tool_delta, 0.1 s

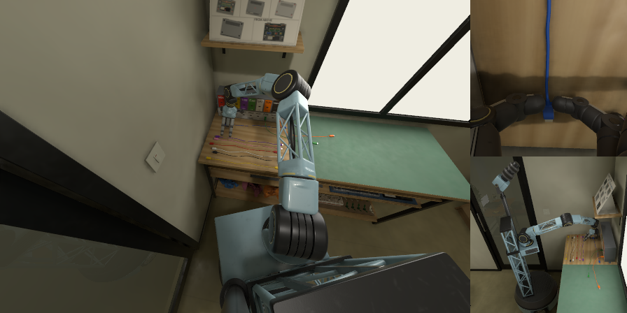R -55 841 893, -13 99 -2, -10 -4 -99, 8, tips 0 -17 158, 30 116 164, 0 15 160, -30 106 170. Base. Camera 1625, 0 82 58, 100 0 0

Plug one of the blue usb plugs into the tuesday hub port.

R498500484501500500492t500522484i500492505m500466473r500492505 B500500500
